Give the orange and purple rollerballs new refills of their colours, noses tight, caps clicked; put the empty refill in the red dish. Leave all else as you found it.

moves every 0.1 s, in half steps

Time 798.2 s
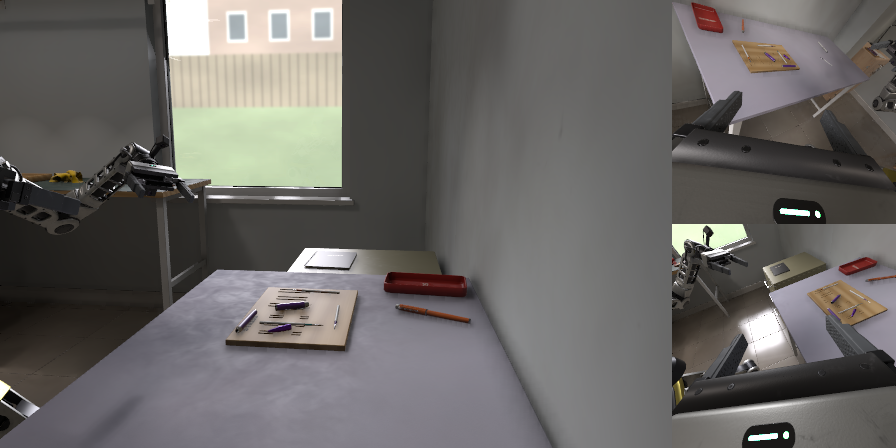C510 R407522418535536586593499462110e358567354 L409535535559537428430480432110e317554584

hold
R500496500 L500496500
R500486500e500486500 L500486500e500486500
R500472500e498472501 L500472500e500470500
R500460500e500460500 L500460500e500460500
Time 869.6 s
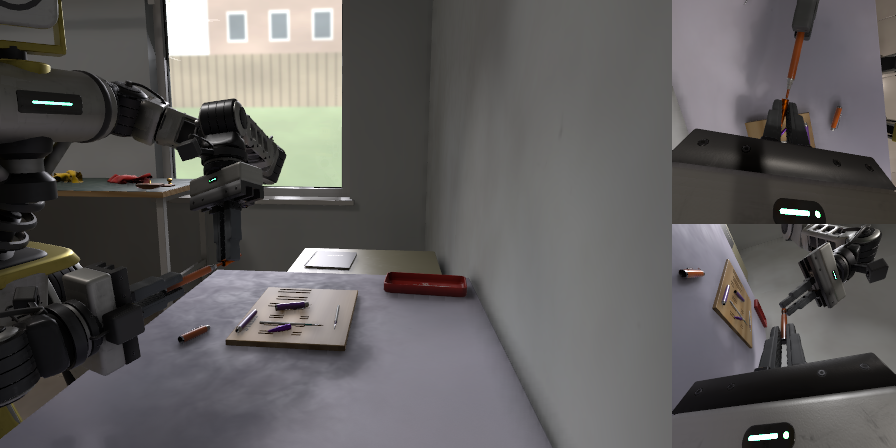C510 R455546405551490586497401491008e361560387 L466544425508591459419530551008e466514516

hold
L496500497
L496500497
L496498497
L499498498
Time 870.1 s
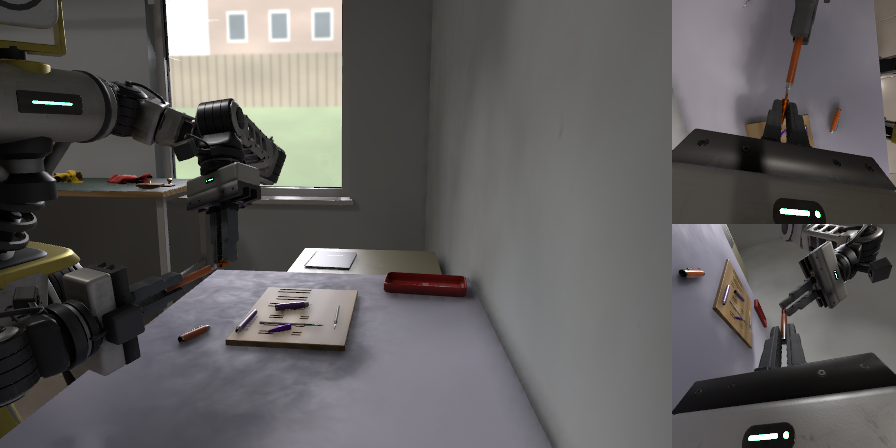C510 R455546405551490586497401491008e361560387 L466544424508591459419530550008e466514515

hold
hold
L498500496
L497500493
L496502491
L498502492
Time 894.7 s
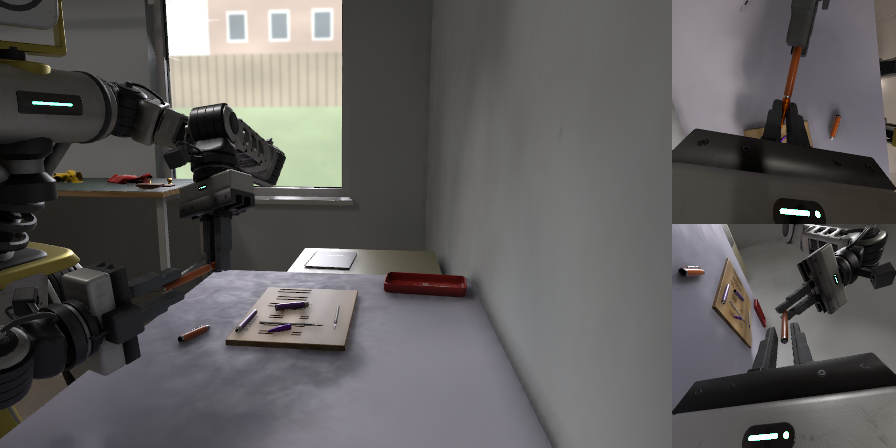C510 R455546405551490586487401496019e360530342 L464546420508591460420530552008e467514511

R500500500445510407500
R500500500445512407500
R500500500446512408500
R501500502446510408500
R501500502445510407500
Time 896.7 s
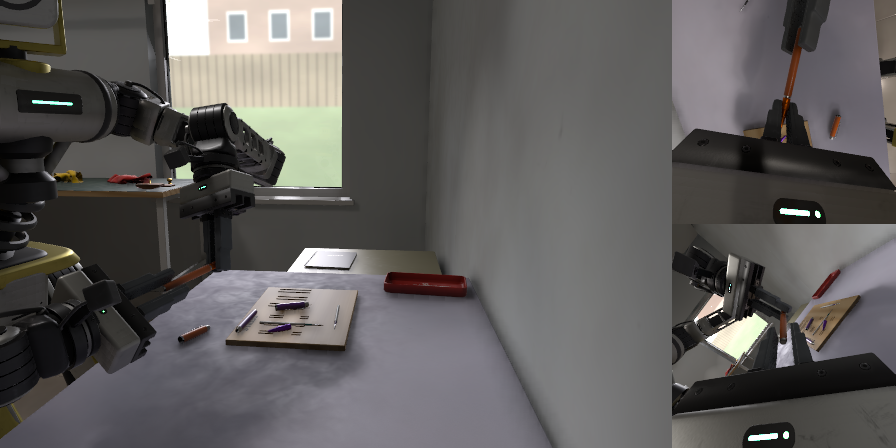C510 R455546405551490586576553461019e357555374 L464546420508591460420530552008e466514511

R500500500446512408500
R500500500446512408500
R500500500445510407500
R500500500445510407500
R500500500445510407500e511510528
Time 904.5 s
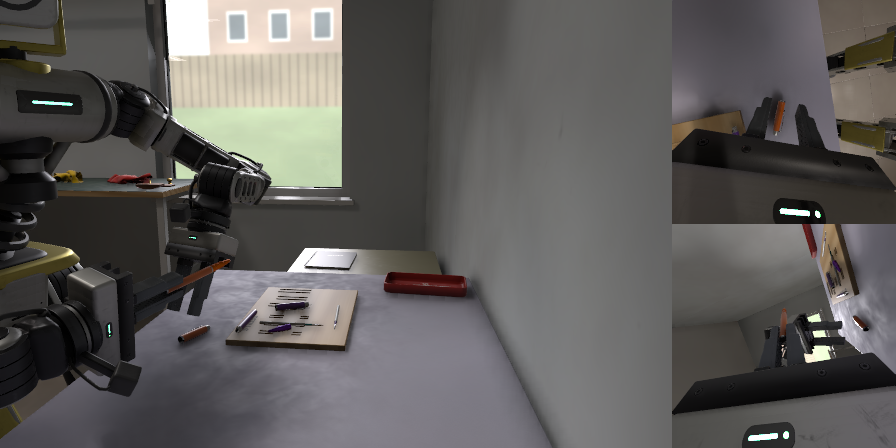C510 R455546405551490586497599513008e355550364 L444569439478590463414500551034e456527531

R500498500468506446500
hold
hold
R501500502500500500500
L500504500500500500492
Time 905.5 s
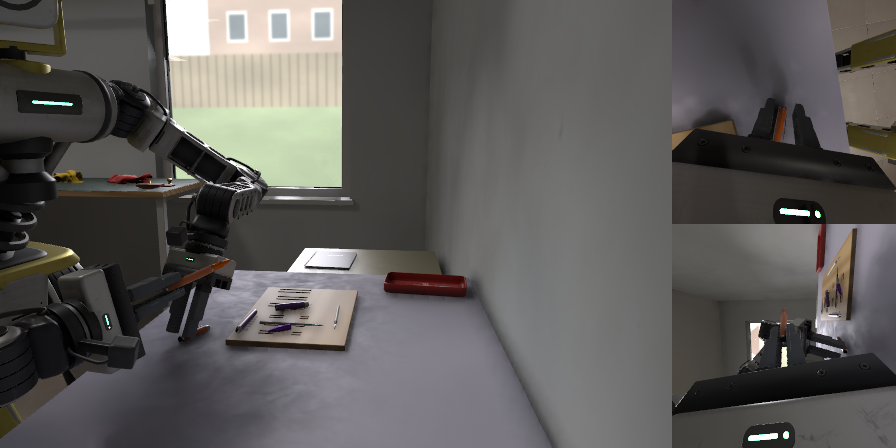C510 R455546405551490586520598499008e355551366 L443578437477590463415500552026e454530530

L498522496
L499510498
hold
L500504500500500500474
hold
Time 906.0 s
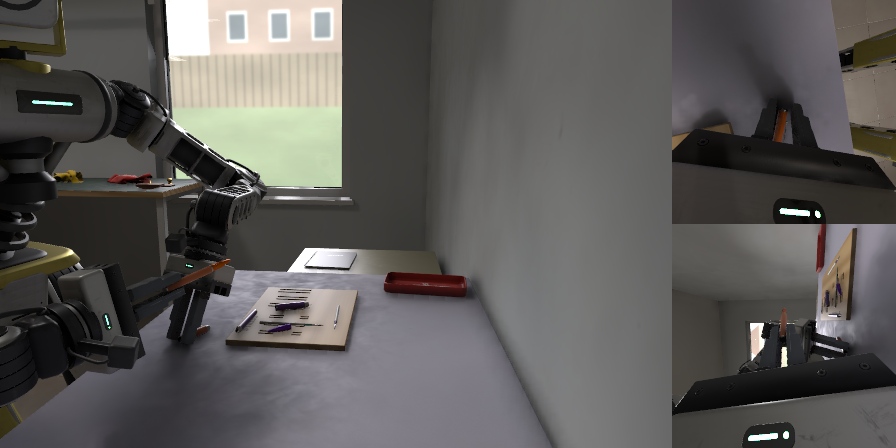C510 R454546405551490586520598499008e355551366 L443580436477590463415500552011e453531529

hold
hold
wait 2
L502482499
L504460500500500496500
L522436501498498486500
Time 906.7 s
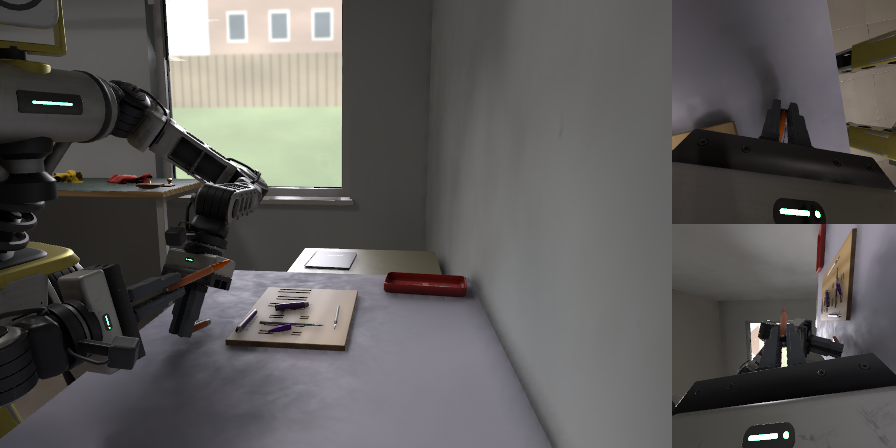C510 R455546405551490586520598499008e355551366 L443576436478590463415501552011e454530529

L543422502498498477500
L559418503498500472500
L570422503498500472500
L575426500497500479500
L572428493496502486500
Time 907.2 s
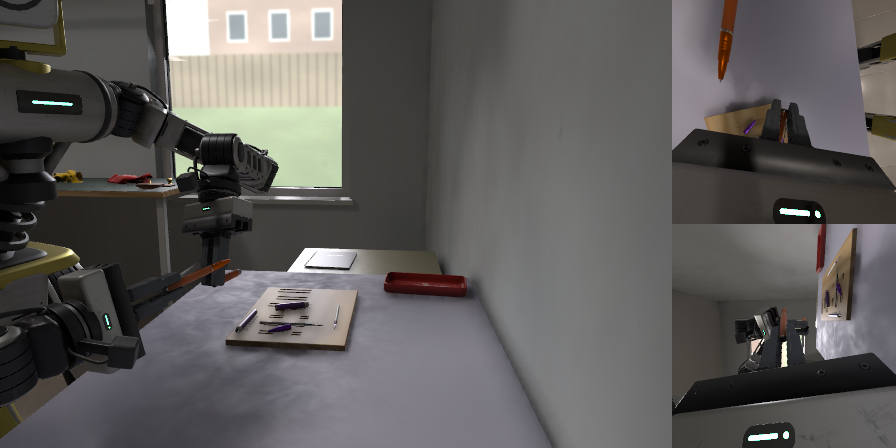C510 R455546405551490586520598499008e355551366 L459555437499592460417521551011e461519530

L564434477493502490500
L550444461494502492500
L522470458497502493500
L496492464
L490500478
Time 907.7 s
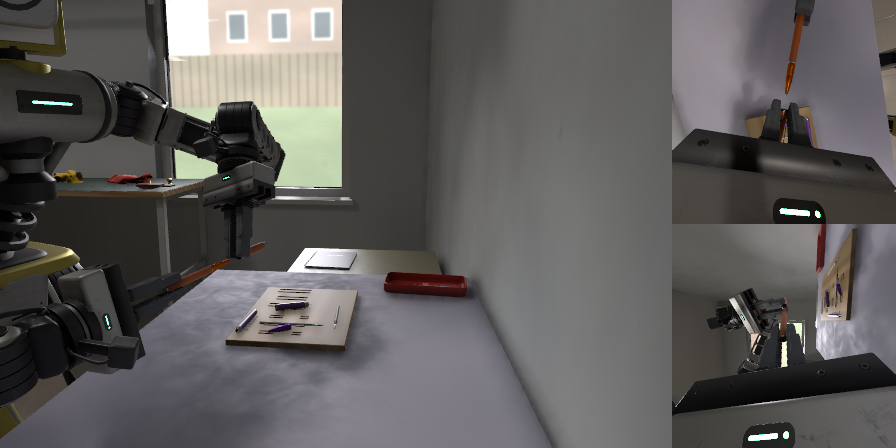C510 R455546405551490586520598499008e355551366 L469544428504590457420529552011e465514522

hold
hold
hold
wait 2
L498502501
hold
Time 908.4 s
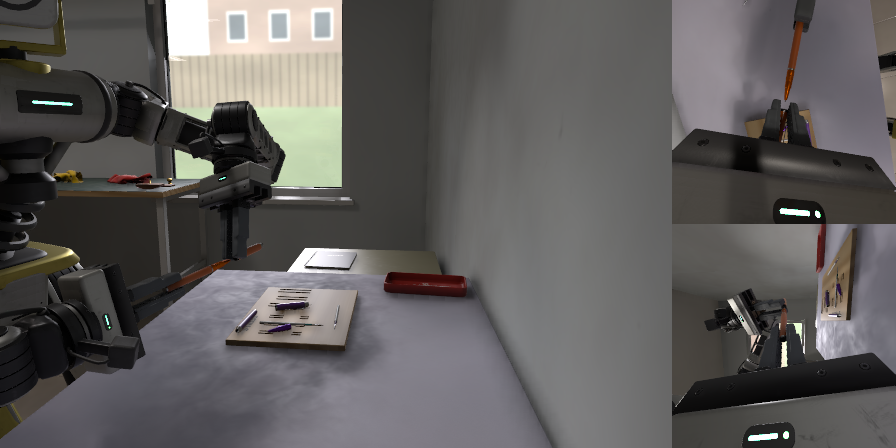C510 R455546405551490586520598499008e355551366 L468544427505590457419529552011e466514521

hold
hold
L497502493497498499500
L492502484497496499500
L489502481
L489502481
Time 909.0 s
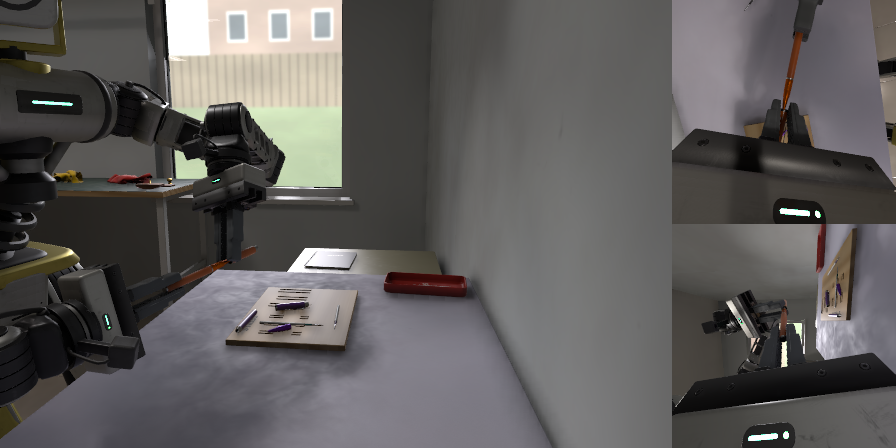C510 R455546405551490586520598499008e355551366 L466544424506590456419530550011e466515519

L492502484
L494502487
L495500489
L496500491
L497502495
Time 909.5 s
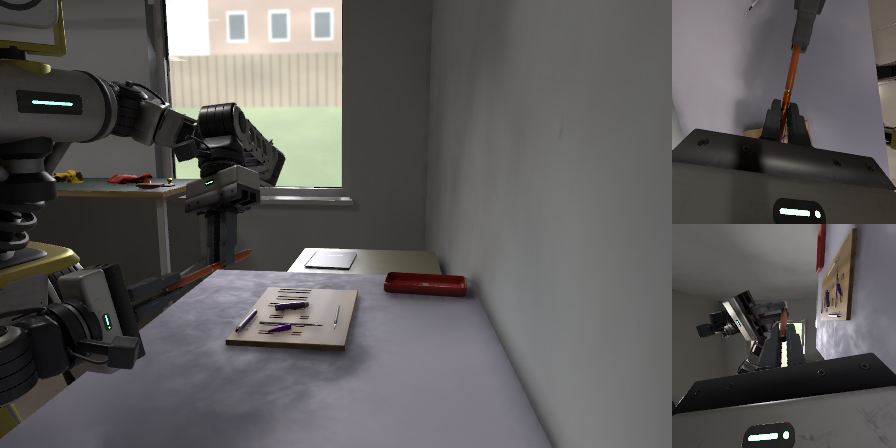C510 R455546405551490586520598499008e355551366 L465544421506590456419530550011e466515515

L500502496
L496502497
L493500499
L495500498
L496498497
L498498496
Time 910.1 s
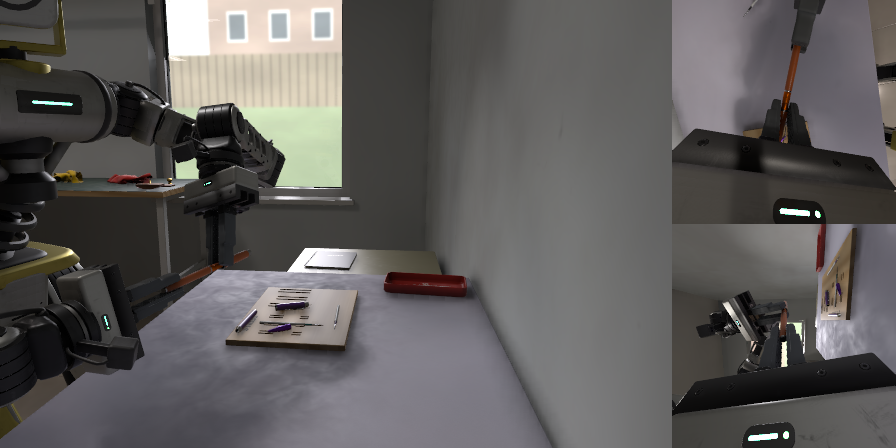C510 R454546405551490586520598499008e355551366 L464545421506590456419530550011e466515515

hold
hold
L498498501
L499498503
L499496503
L498496501
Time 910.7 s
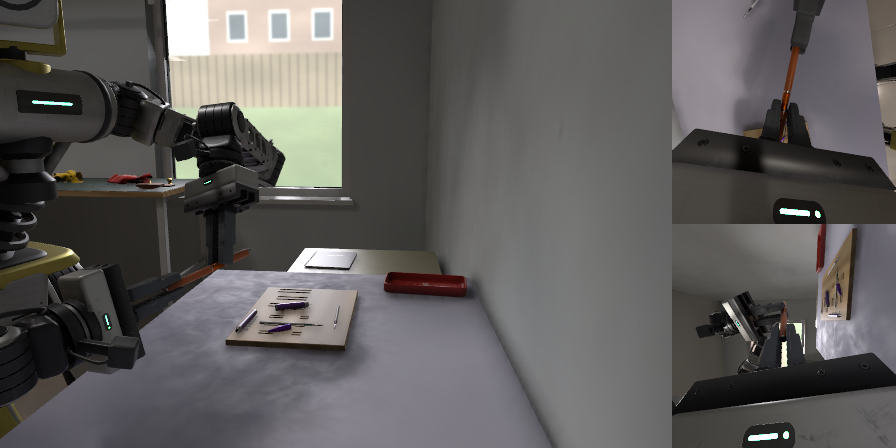C510 R455546405551490586520598499008e355551366 L464544421506589456419530550011e466515515

L500504500
L502510499
L500502500
L498490501
L500498500
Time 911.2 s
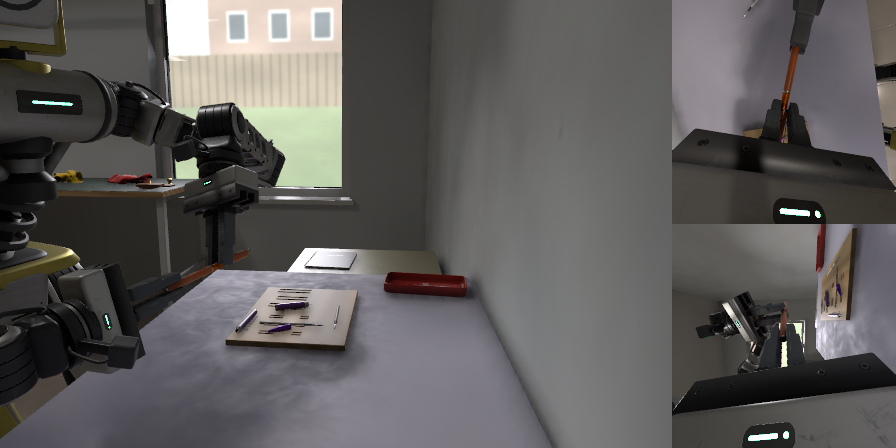C510 R454546405551490586520598499008e355551366 L464544421506590456419530550011e466515515

L504508498
L502502499
L498490501
L499498498
L504508498
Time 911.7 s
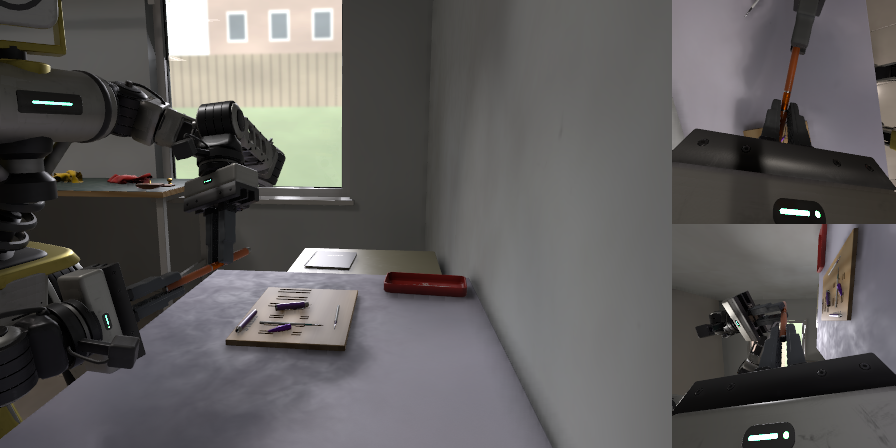C510 R455546405551490586521598499008e355551366 L464544421506589456419530550011e466515515

L502502499
L498490501
L497496499
L501506497
hold
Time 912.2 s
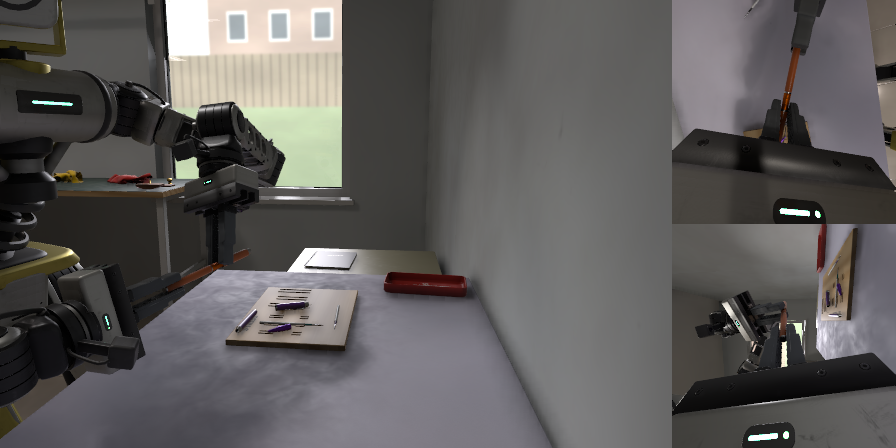C510 R455546405551490586520598499008e355551366 L465544421506589456419530550011e466515514

L497500499
hold
hold
hold
L498500496
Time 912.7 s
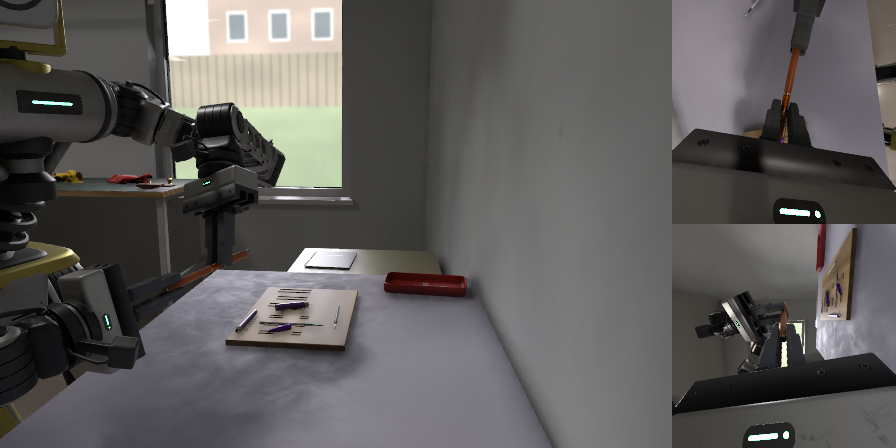C510 R455546405551490586520598499008e355551366 L464544421506589456419530550011e466515514

L496500491
L495502489
L496502491
L494500492
L494500492
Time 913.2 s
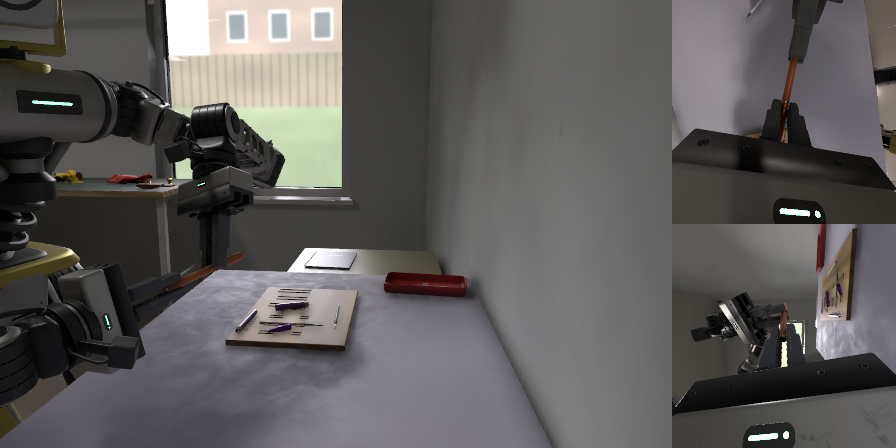C510 R455546405551490586520598499008e355551366 L463545418506589456419530550011e466515512

L497500493
L497502493
L497502493
L497500495
hold
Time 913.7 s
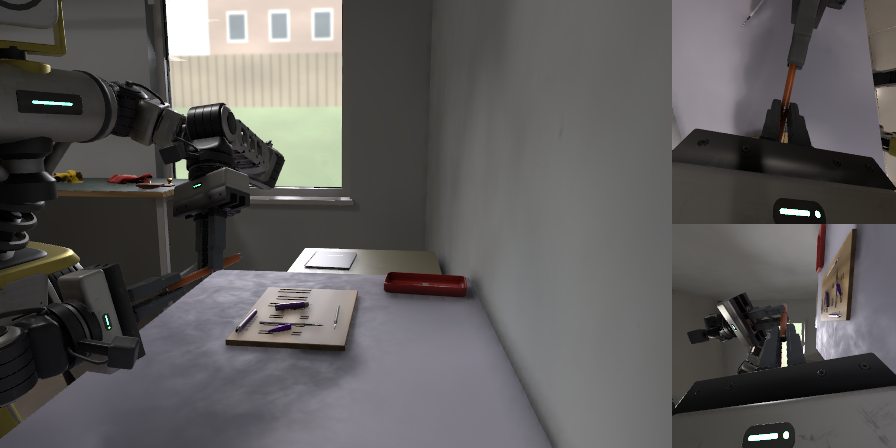C510 R455546405551490586520598499008e355551366 L462545416506590456419530550011e466515510

hold
L500500500500500500521
hold
hold
hold
hold
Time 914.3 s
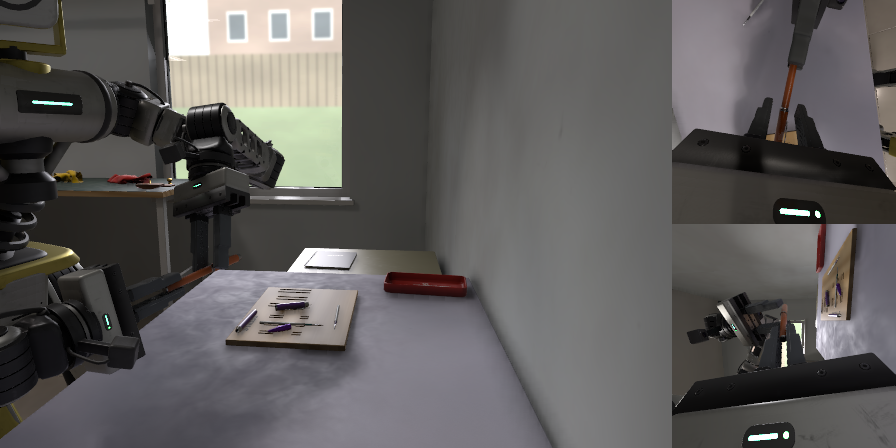C510 R455546405551490586520598499008e355551366 L462545416506590456419530550032e466515510

L504500509505498497500e499502498
L510500517510496493500
L517500527517494490500
L524502537523492487500
L526502541525490484500
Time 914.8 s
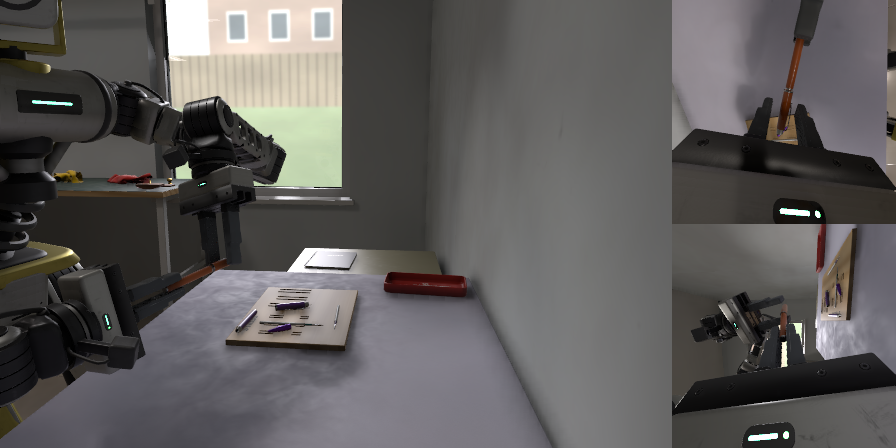C510 R455546405551490586520598499008e355551366 L466545423516594469419530550032e467513509

L527500543527490483500
L526498541526492485500
L523498540524492486500
L517500532519492489500
L511500519512494492500e505480497
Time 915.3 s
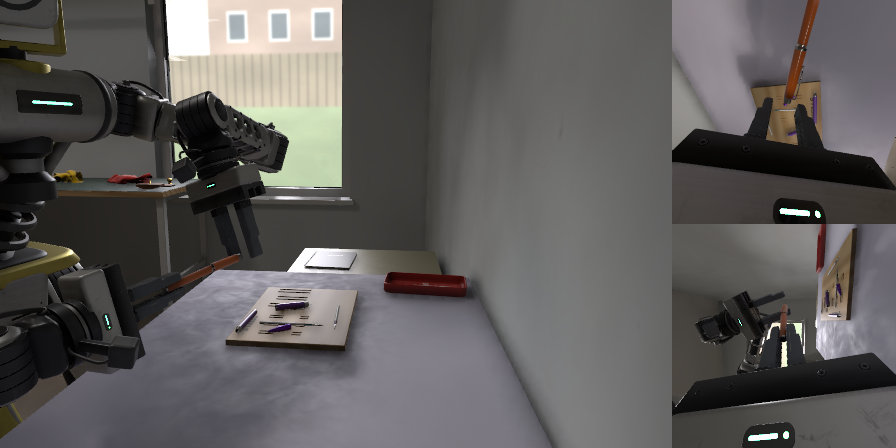C510 R455546405551490586520598499008e355551366 L472545433529595491419530550032e469507508

L507500510
L502498504502500499500
hold
L499500498500500500468
hold
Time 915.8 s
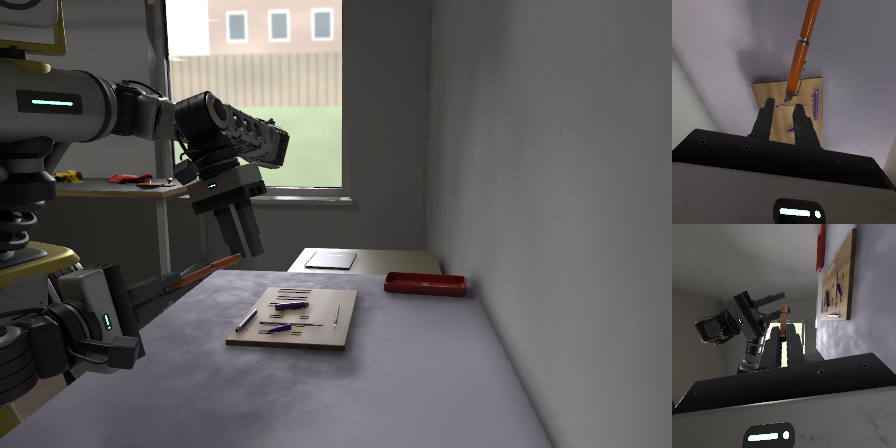C510 R455546405551490586520598499008e355551366 L472545434530595493419530550011e470505508

hold
hold
hold
L494502492
L490502483
L489502481
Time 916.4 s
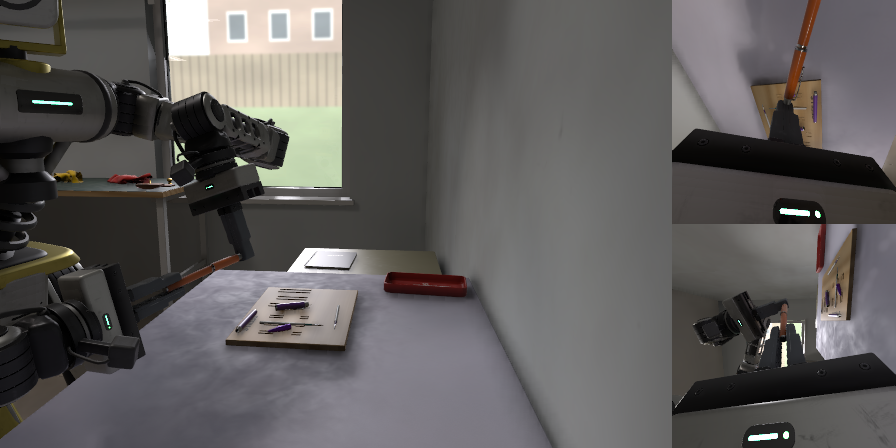C510 R455546405551491586520598499008e355551366 L472545432530595493418530550000e469505506

L487502477
L484504475
L479504470e502488475
L478502468e502484475
L478502466e500490476
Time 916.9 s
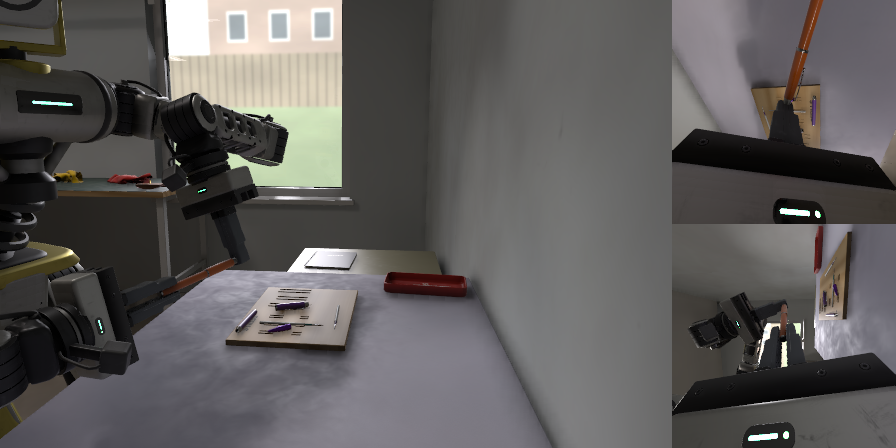C510 R454546403551491585520598498008e354551365 L470546429532595496418530549000e470503501

L477502471e500492480
Le499500489
hold
hold
L490500494
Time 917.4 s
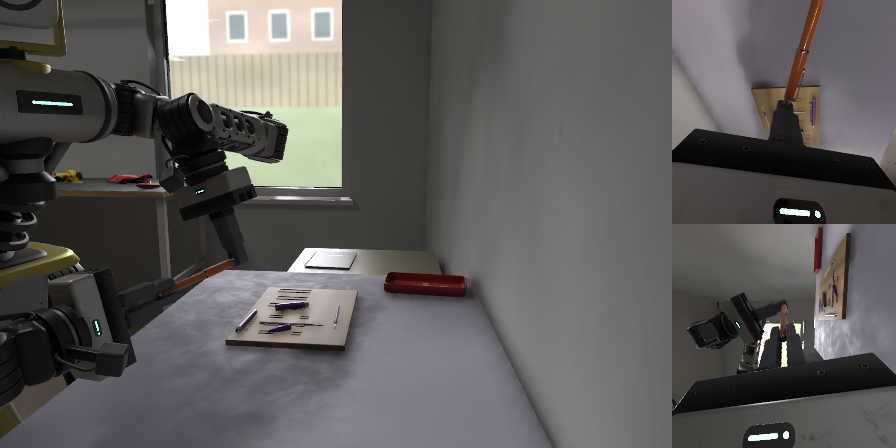C510 R453546402551492585520598498008e354551365 L470546428532595496418530549000e470502500

L500498509
L508496521
L511498524496504502532
L510498517
hold
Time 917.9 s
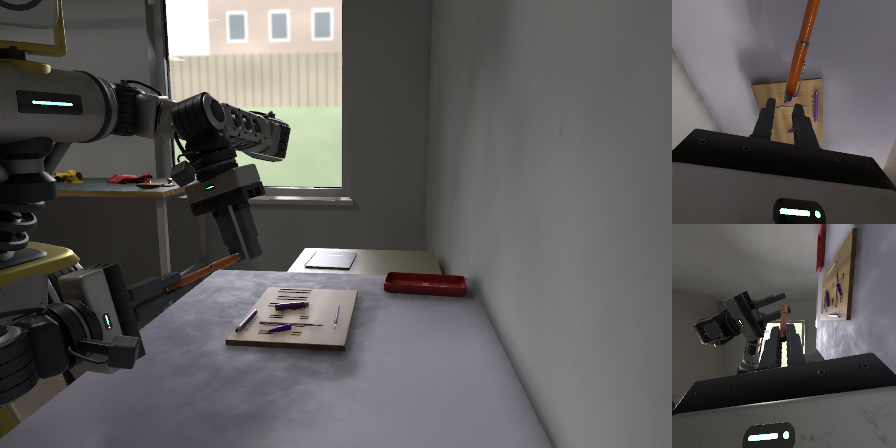C510 R455546405551490586520598499008e355551366 L472545433531595493419530550032e470502507

hold
L499500498498500501500
L494500492495502504500
L490500483488504508500
L485500472481506511500
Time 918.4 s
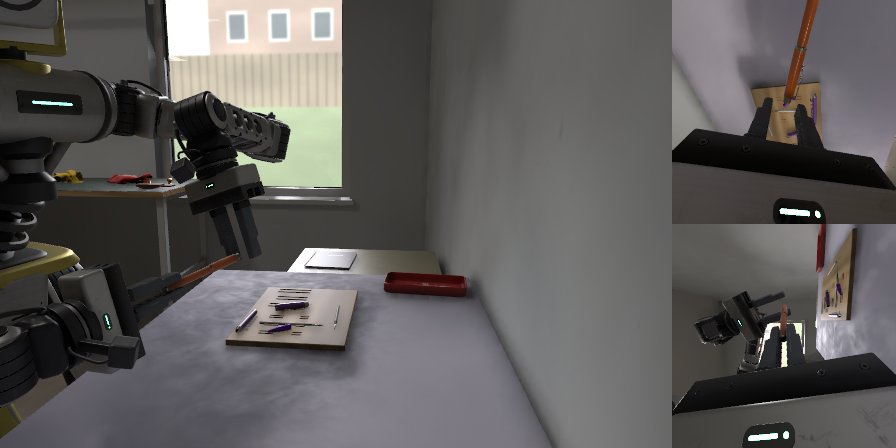C510 R455546405551490586520598499008e355551366 L471545431527595488419530550032e470502508

L479500464476508514500
L474502459473510517500
L473500457471510518500
L474500459471510518500
L476498463475510516500
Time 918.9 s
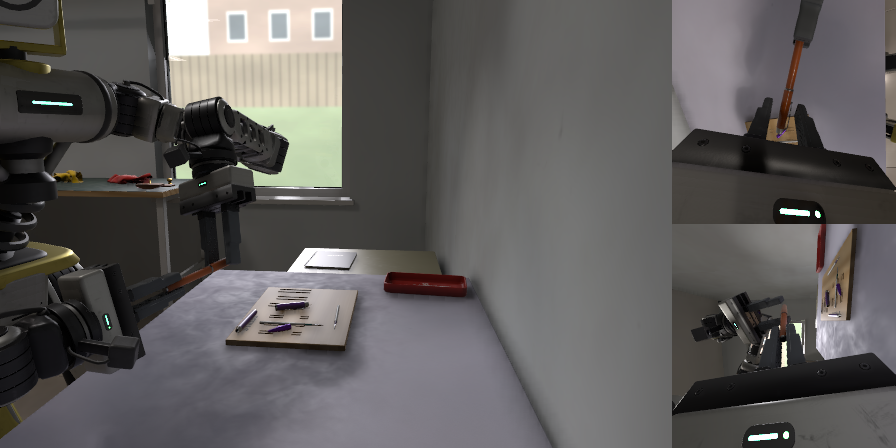C510 R455546405551490586520598499008e355551366 L464545421511592463419530550032e468509511

L482498471479508512500
L488498479486506507500
L493500490493502503500
hold
hold
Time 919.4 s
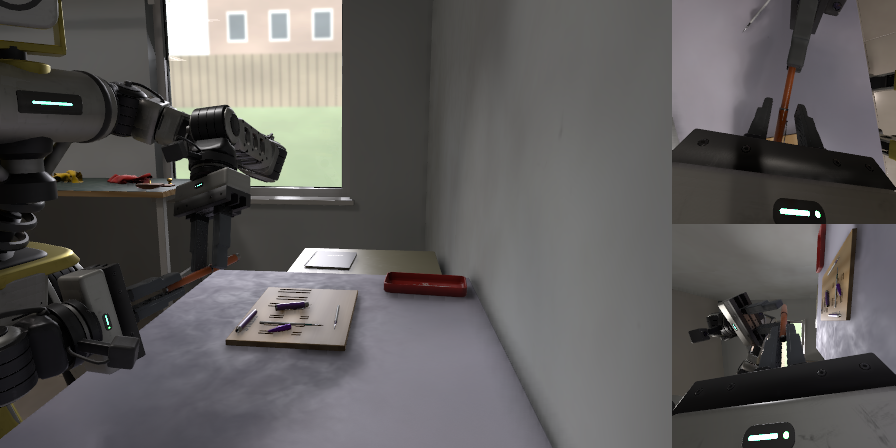C510 R455546405551490586520598499008e355551366 L461545416503588452419530550032e467512512

L500500500500500500468
hold
hold
hold
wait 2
L501500502
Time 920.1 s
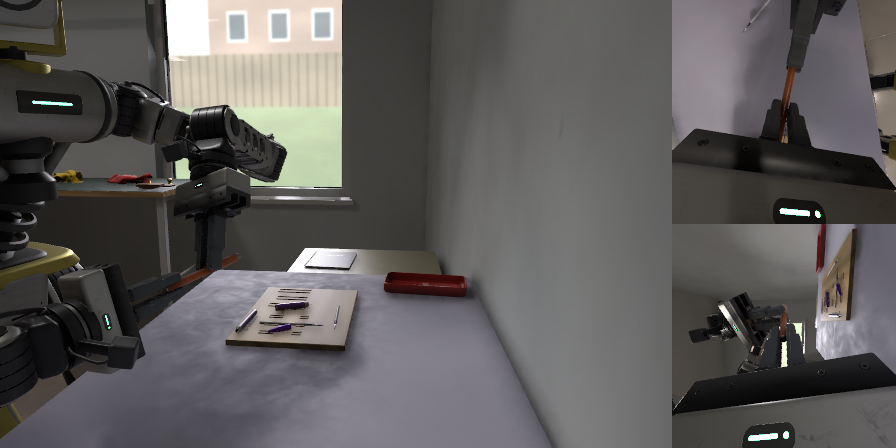C510 R455546405551490586520598499008e355551366 L461545416503588452419530550011e467512512

L503500505
hold
L504500503500500500500
hold
hold
R499500498500500500522
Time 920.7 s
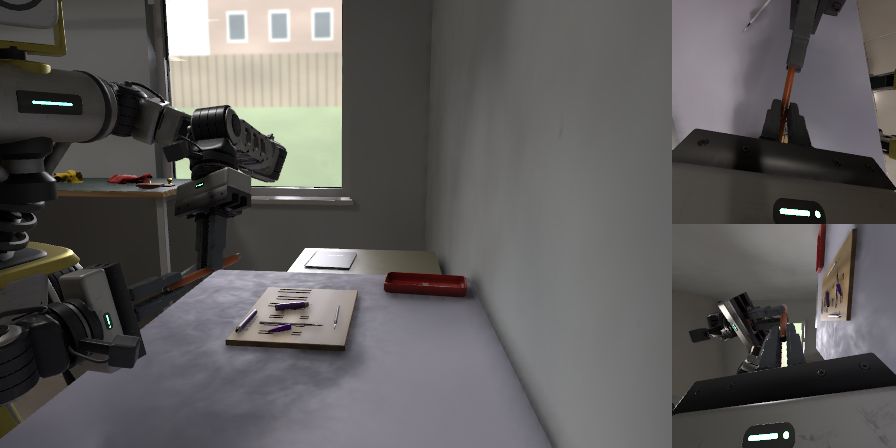C510 R455546405551491585520598499008e355552366 L462545416503588452419530550011e467512513

hold
hold
hold
hold
hold
L511496519
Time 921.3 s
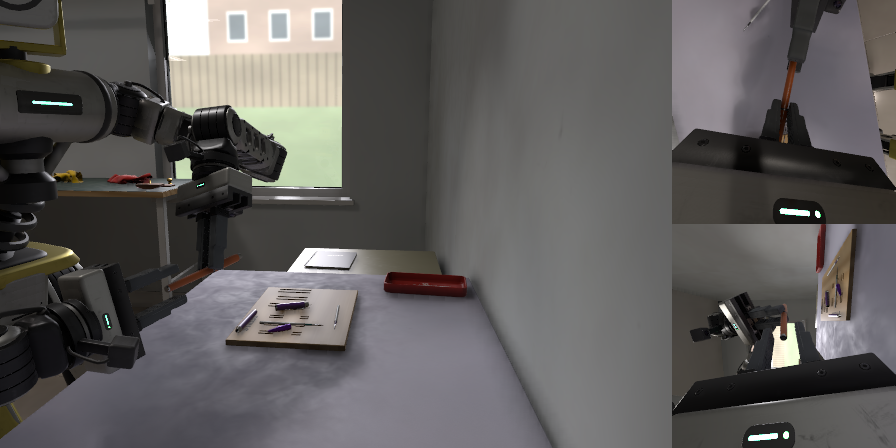C510 R455546405551491585520598499030e355551366 L462545417503588452419530550011e467512513

R500500500502500499497 L523494540501498502500
L539496555502488504500
R500500500500500500500 L550500558504476505500
L557504555504468505500
L561508549505466502500
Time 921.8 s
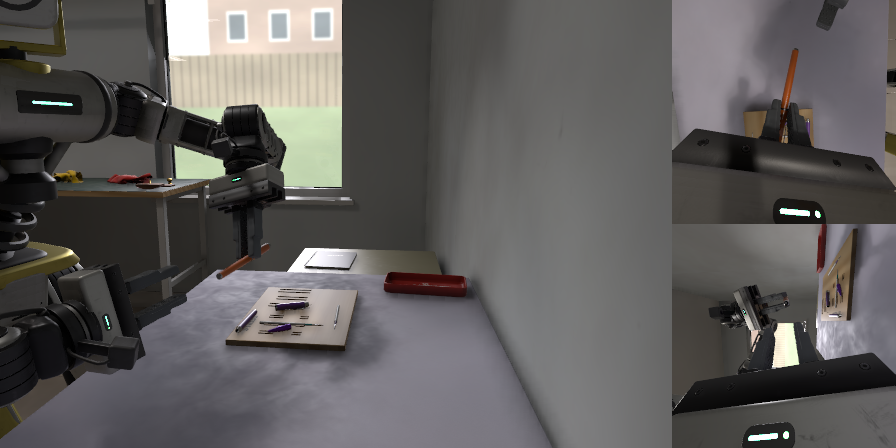C510 R455546405551490585520598499027e355552366 L475544431509589456410526534011e466511525

L565512545506464499500
L566512542505462497500
L567512539505462496500
L569514538502464495500
L568516537502464495500
